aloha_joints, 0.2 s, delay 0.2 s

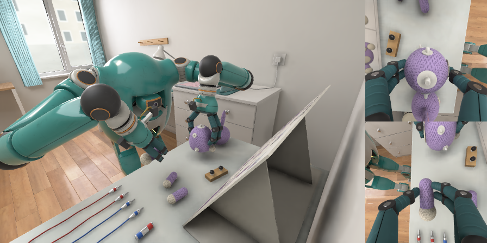R joints 72 61 -23 107 -71 96 -127, 445 -144 93, -22 54 -81, 98 15 -16, 22, tips 0 -20 145, 12 18 146, -12 21 146. L joints 98 47 -51 110 -93 96 -90, 460 30 80, 3 -20 -98, -99 -14 -1, 75, tips 0 47 145, 12 -44 147, -12 -46 146. Torso joints 381. Base. Camera 855 -341 380, -74 54 -40, 61 79 -5
[1.719, 0.826, -0.888, 1.929, -1.618, 1.682, -1.568, 0.60, 0.000, 0.047, 0.145, 0.012, -0.044, 0.147, -0.012, -0.046, 0.146, 1.257, 1.071, -0.400, 1.868, -1.246, 1.677, -2.211, 0.18, 0.000, -0.020, 0.145, 0.012, 0.018, 0.146, -0.012, 0.021, 0.146, 0.381, 0.000, 0.000, 0.000]

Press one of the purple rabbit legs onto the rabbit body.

[1.660, 0.895, -0.802, 2.028, -1.693, 1.547, -1.562, 0.48, 0.000, 0.020, 0.141, 0.012, -0.021, 0.144, -0.012, -0.023, 0.143, 1.266, 1.077, -0.370, 1.819, -1.200, 1.600, -1.973, 0.06, 0.000, -0.005, 0.139, 0.012, 0.005, 0.141, -0.012, 0.006, 0.141, 0.381, 0.000, 0.000, 0.000]
